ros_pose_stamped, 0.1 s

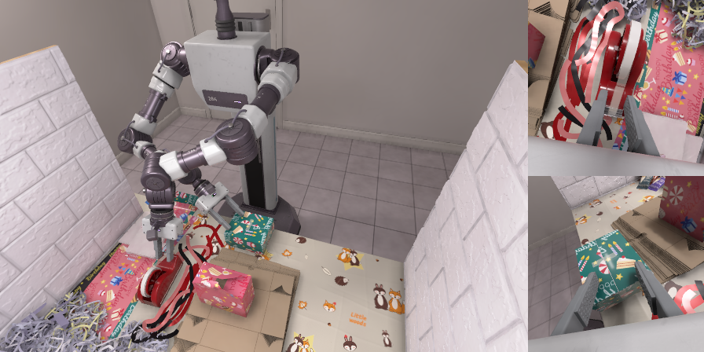R 442 147 75, 24 82 -53, 96 -28 0, 60. L 639 -6 64, 42 4 -91, 9 -100 0, 28. Camera 953 473 789, -70 -29 -66, -34 94 -5
right_pose: {position: {x: 0.4417, y: 0.1467, z: 0.0746}, orientation: {x: -0.698, y: -0.525, z: -0.389, w: 0.293}}
right_gripper: {position: 0.0602}
left_pose: {position: {x: 0.6388, y: -0.0059, z: 0.0641}, orientation: {x: -0.976, y: -0.044, z: -0.214, w: 0.010}}
left_gripper: {position: 0.0280}

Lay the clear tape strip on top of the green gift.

right_pose: {position: {x: 0.4418, y: 0.1468, z: 0.0692}, orientation: {x: -0.700, y: -0.527, z: -0.386, w: 0.289}}
right_gripper: {position: 0.0605}
left_pose: {position: {x: 0.6394, y: -0.0054, z: 0.0640}, orientation: {x: -0.975, y: -0.045, z: -0.217, w: 0.008}}
left_gripper: {position: 0.0000}
